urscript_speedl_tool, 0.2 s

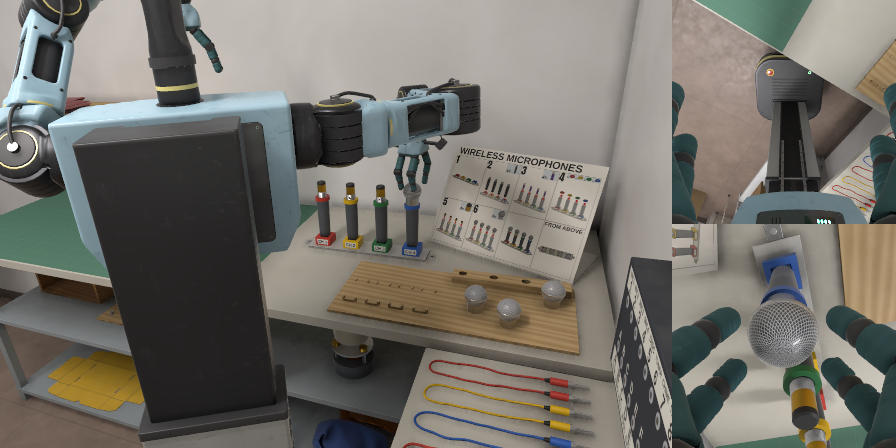R 181 439 1247, -1 100 0, -57 0 -82, 49, tips 18 -33 131, 19 32 131, -19 33 131, -19 -33 131. L -342 103 1158, 0 100 0, 99 0 14, 112, tips 19 66 131, 19 -66 131, -19 -66 131, -19 66 131. Base. Camera 1441, -3 40 91, 100 6 0

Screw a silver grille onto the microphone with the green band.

speedl(in_tool([0.082, 0.019, -0.073, 0.01, 0.00, -0.46]), a=5) # right
rq_move(142) # right
set_thumb([0.000, 0.000, 0.000]) # right
set_index([0.000, 0.000, 0.000]) # right
set_middle([0.000, 0.000, 0.000]) # right
set_ring([0.000, 0.000, 0.000]) # right
speedl(in_tool([0.000, 0.000, 0.000, 0.00, 0.00, 0.00]), a=5) # left
rq_move(0) # left
set_thumb([0.000, 0.000, 0.000]) # left
set_index([0.000, 0.000, 0.000]) # left
set_middle([0.000, 0.000, 0.000]) # left
set_ring([0.000, 0.000, 0.000]) # left
set_base([0.000, 0.000, 0.00])
